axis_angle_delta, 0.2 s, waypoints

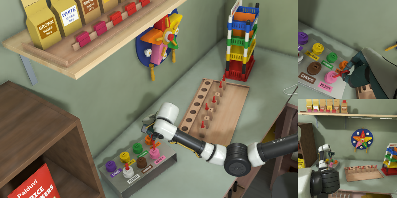R 666 -194 198, 0 0 -100, 86 -52 0, 0, tips 15 37 123, 16 55 125, 7 45 62, -10 43 56, -22 42 50. Base. Camera 228 701 1250, 33 -69 -65, -93 -35 -10

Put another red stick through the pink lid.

position: 0.2 -0.2 -0.3; rotation: -0.56 -0.56 -0.62 0.8; gripper: 0.0; thumb: 0.1 1.1 -0.3; index: 0.2 -1.2 -0.5; middle: 0.0 -0.1 0.1; ring: 0.0 0.0 0.0; little: 0.0 0.0 0.0
